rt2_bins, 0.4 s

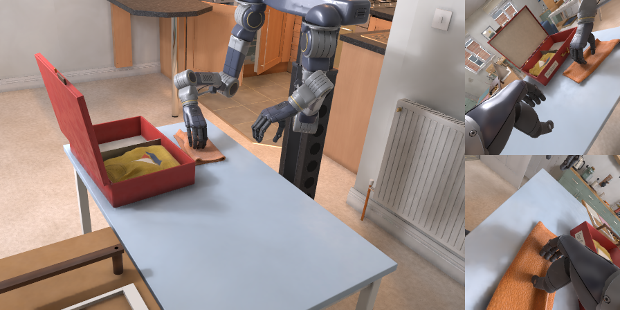R 416 2 22, 0 0 -100, 13 99 0, 45, tips 15 17 124, 21 77 125, 4 77 125, -12 77 122, -28 79 109. L 321 288 151, 14 -6 -99, -91 39 -15, 46, tips 15 -16 125, 21 -77 126, 4 -77 125, -12 -77 121, -27 -79 109. Base. Camera 1127 1302 776, -49 -73 -48, -85 53 6

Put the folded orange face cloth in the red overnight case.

0 129 128 125 128 128 128 134 128 128 128 128 127 129 128 128 128 128 128 128 128 128 128 128 128 128 128 128 128 134 128 128 128 128 128 128 128 128 128 128 128 128 128 128 128 128 128 128
